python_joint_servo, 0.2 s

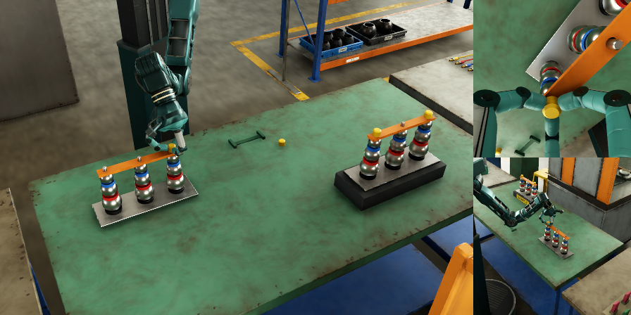R joints 62 34 101 28 -103 148, 347 -400 975, -1 0 -100, -96 28 1, 17, tips 0 -17 135, 15 8 134, -14 8 134. Torso joints 676. Base. Camera 1148 -1167 1806, -47 63 -62, 80 60 0
arm.servo_j([1.086, 0.593, 1.757, 0.493, -1.799, 2.586])
arm.gripper.move(0.017)
arm.move_thumb(0.000, -0.017, 0.135)
arm.move_index(0.015, 0.008, 0.134)
arm.move_middle(-0.014, 0.008, 0.134)
torso.move(0.676)
base.move(0.000, 0.000, 0.000)

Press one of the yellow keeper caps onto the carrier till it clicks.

arm.servo_j([1.088, 0.598, 1.764, 0.497, -1.809, 2.591])
arm.gripper.move(0.002)
arm.move_thumb(0.000, -0.012, 0.133)
arm.move_index(0.006, 0.000, 0.128)
arm.move_middle(-0.005, 0.001, 0.128)
